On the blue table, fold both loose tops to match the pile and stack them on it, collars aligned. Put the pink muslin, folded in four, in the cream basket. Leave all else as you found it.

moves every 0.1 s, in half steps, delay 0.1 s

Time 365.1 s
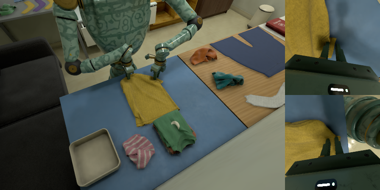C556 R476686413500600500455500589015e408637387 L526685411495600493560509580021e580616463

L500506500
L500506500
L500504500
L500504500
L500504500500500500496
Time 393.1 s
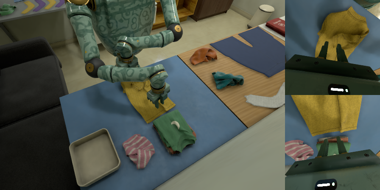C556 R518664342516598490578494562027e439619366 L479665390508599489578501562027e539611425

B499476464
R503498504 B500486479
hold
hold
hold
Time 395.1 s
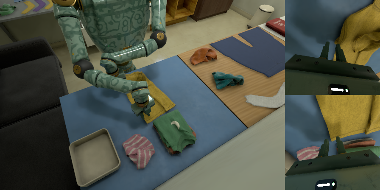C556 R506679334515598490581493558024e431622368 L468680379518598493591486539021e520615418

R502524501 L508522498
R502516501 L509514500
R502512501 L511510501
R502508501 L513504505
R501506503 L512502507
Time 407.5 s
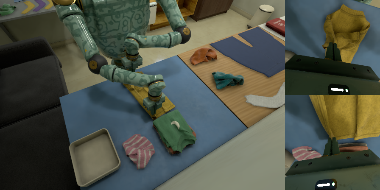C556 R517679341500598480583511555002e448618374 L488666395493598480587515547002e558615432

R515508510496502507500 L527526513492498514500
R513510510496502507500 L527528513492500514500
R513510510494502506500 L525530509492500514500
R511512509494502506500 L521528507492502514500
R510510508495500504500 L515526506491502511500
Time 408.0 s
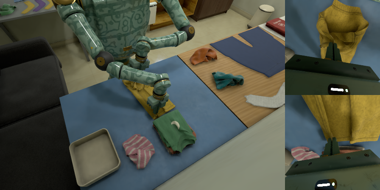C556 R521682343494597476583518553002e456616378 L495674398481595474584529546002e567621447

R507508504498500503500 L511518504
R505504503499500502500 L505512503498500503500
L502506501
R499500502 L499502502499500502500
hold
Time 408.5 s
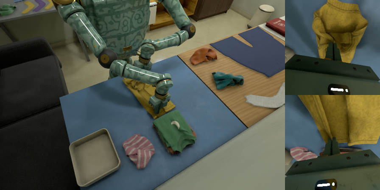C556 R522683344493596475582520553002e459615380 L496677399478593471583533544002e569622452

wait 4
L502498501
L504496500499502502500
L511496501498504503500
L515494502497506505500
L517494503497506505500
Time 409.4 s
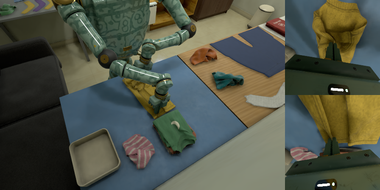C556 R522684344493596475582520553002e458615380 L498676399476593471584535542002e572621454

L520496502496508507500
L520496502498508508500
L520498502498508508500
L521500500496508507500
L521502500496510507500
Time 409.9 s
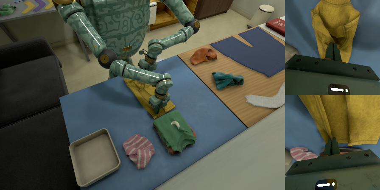C556 R522684344493596475582520553002e458615380 L503675399468590471584542535002e577617460

L518504501496508507500
L516504500497506505500
L509504500498504503500
L507502499499504502500
hold
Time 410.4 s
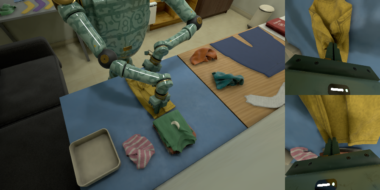C556 R522684344493596475582520553002e458615380 L507676399462588470584546529002e580615463

hold
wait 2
L497502501
L494504499
L489506499
L488508498
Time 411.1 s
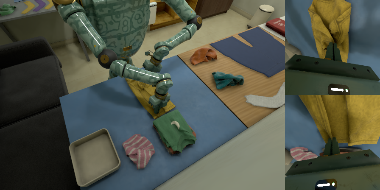C556 R522684344493596475582520553002e458615380 L507677399461588471584546529002e579616463

R502498501499502502500 L491508500498500499500
R502498501499502502510 L493504501498500499510
R503498502500500500507 L497500501499500502507
R502498501500500500511 L500498500500500500511
R503496502 L503496502500500500500
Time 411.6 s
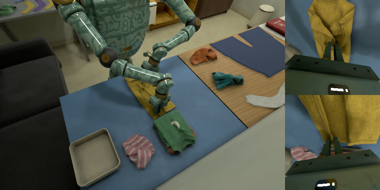C556 R522683344492596475582521553009e460614380 L505678399461587470584547528008e578617462

R503492502500500500510 L503494502500500500506
R505490503 L506492501
R504488505501498498500 L508488502502502497500
R504478505502496497500 L512478502502504492500
R503468504503492495500 L515470502503504490500
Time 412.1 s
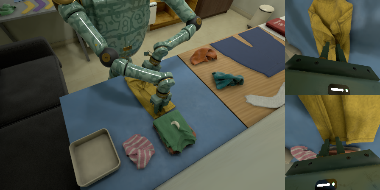C556 R524681345493597475582520554021e459614380 L507676399463588471585545528021e580615462

R501462503506486494500 L522466498505510487500
R496460503507478495503 L530466496505518482503
R487458499510472494500 L542466487504524480500
R473458494510468494500e449504465 L552466476505526478500
R462456490510466494500e441504463 L565466465506526476500
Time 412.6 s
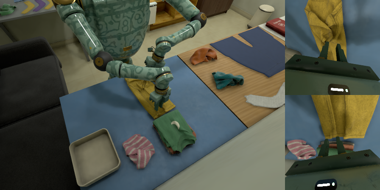C556 R522670345502598481572512569024e449616373 L515667397472594479594531516024e583605455

R454454488512466495500 L574466457506526476500
R449456488512470495500 L576468453507526479500
R451460489509474496503 L571470455505522482500
R462470490506482497500 L552478467502516488500
R478482495505488498500 L534488480500508491500
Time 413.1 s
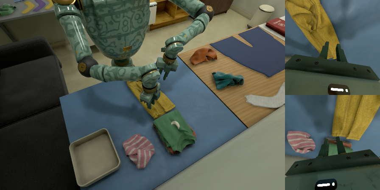C556 R510659342511599491550502586027e435617366 L534659386486598489599513496024e584594448

R489490499 L518494492500504496500
L506498497
hold
hold
hold
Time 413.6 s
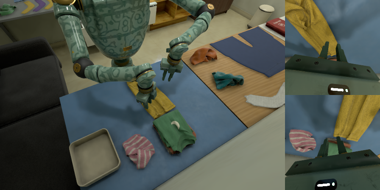C556 R508658341512599493547501588027e433617365 L537658384489599490599511493024e584594447

hold
B501500500
B505502499
B511503497
B517505496
B520506495
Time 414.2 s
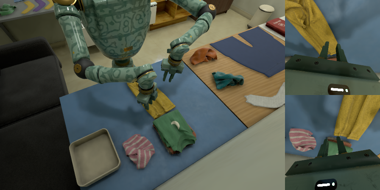C556 R510657338512599493548501588027e436617362 L539658381489599490599511493024e587594443

B522506494
B522506494
B519505495
B515504496
B511503497
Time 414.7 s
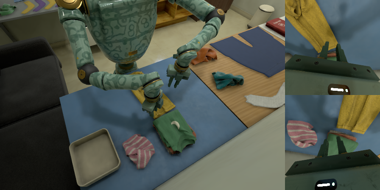C556 R516658329511599493550500587027e441617355 L545658371488599490599511491024e594594433

hold
hold
hold
hold
hold
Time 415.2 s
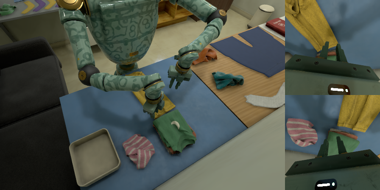C556 R516658328512599493550501587027e442616354 L546658370488599490599511490024e595594432

R499500502500502500500 L501500498500498500500
R499500506501504498500 L500502496499494502503
R498504512502508497500 L500504491499486502500
R497506517505510496500 L501508489499480502500
R497510519506514494500 L502514485496476503500
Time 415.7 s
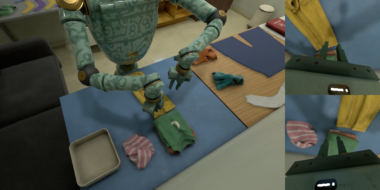C556 R516659330513599494554498584027e441618355 L546659368488599489599512499027e595594432

R497516521506516494500 L501518482496472503500
R497522521506516494500 L503520483498470503500
R498524520506516494503 L503522483497472505500
R500526521507518492500 L503526483495472504500
R501528519507518492500 L503528483496470503503
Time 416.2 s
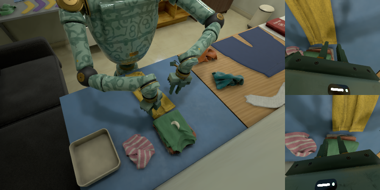C556 R515664336518598497566490574030e437623358 L547665363489598483596515525027e593598431

R502534517505518491500 L502532485494470503500
R502538517505518491500 L502538485494472503500
R503540515505516491500 L502536488494476503500
R504536514505514491500 L501534489496478503500
R504528509503510495500 L500524491496484503500
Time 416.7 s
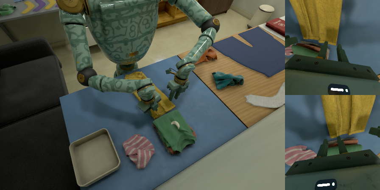C556 R516674340525597498576481563030e434629363 L548674360491597476586519546030e590604431

R502518505502506497500 L500514496497490501500
L499506497
hold
hold
hold
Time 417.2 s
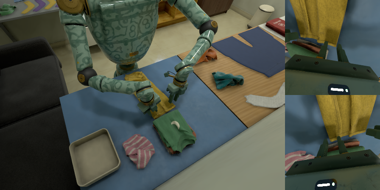C556 R516677340527596499577479560030e433630364 L548677359492596475584520550030e589606431

R502502501499500502500 L502502501501500498500
R502508501498502503500 L500506500502498497500
R504514500494502506500 L501514498504496493500
R505520498492502510500 L502520497506496490500
R505524498493502508500 L499524497505496491500
R504522500497502505500 L499522497503496495500
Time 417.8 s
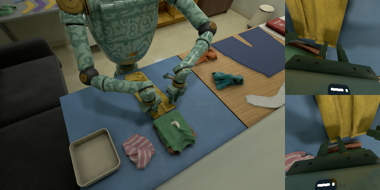C556 R518680340522597495579486560030e437630365 L548680358498597478584514553030e586607428

R502518501498500503500 L498518499
R502510501 L501510498
R500504500
hold
hold
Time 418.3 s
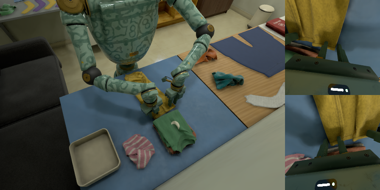C556 R518684340520598493579488560030e438630366 L548684358500598479583512554030e585609427

hold
L499500502
R500502500 L499502502
L500504500
R502504501 L498504499
R502504501 L498504499
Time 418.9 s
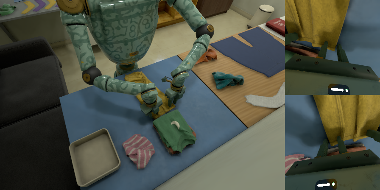C556 R518684340520598493579488560030e438630366 L548684358500598479583512554030e584609427

R500504500 L500504500
R500504500 L500504500
R500504500 L500504500
R502504501500500500493 L500504500500500500493
hold
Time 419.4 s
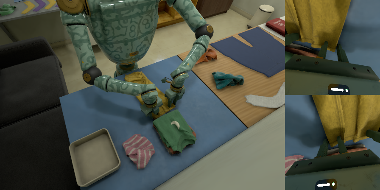C556 R518686340520598493579488560024e439630366 L548686357499598479583512554023e584610427

hold
R498502499 L500502500
R498502499500500500494 L500504500500500500493
R500504500 L500506500
hold
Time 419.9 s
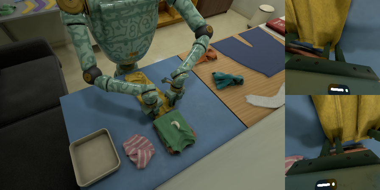C556 R519686340520598493579488560017e439630366 L548686357499598479583512554017e584610427

hold
R498504499500500500495 L500504500501500498496
hold
R498506499499500502496 L500506500500500500495
hold
R498504499500500500495 L503506502
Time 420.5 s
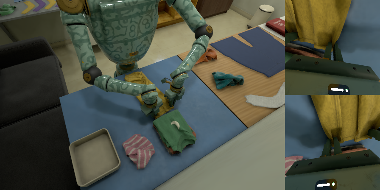C556 R519686340520598493579488560009e439630366 L548686357499598478583513554008e583610427

R498506499500500500495
R498506499
hold
hold
R498504499499502502490
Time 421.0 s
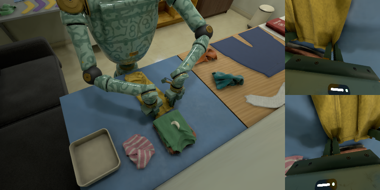C556 R519686340521598493579487560004e439630366 L548686357499598478583513554008e584610427

hold
R500506500
hold
hold
hold
hold
R498504499
hold
R500506500
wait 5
R498504499
hold
R500506500
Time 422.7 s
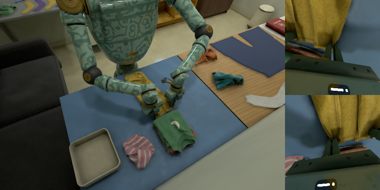C556 R519686340520598493579488559003e439630366 L548686357499598478583513554008e584610427

hold
hold
hold
hold
hold
R498504499
hold
R500506500
hold
hold
hold
hold
hold
R498504499
hold
R500506500
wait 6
R500504500
hold
hold
hold
R500506500
hold
hold
hold
hold
R498498499498500499500 L502500501499500497500
R497490501497500496500 L502492501497500496500
R496476503496502495500 L502478501493502496495
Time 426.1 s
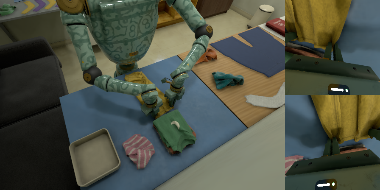C556 R518685340521598492579488560003e438631366 L548686357500598478583512554008e584610427

R495462504493504492500 L501462503490502494500
R494450506490506490500 L498450503486502492500
R493442505486506488500 L496442503483504493500
R491440504484504487500 L496440500483506493500
R491440504486504488500 L497440501483506493500
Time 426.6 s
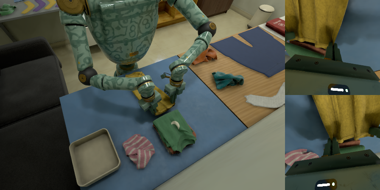C556 R517673341529594483581486558003e430632366 L547674357504594466586514550003e589606431

R493442501486504488500 L497440498483506493500
R495440497486504488500 L497438496482506492500
R496440495485504490500 L498440495483506493500
R497438494485504490500 L499440493485508494500
R498438492487502490500 L500440488485506494500e513474501
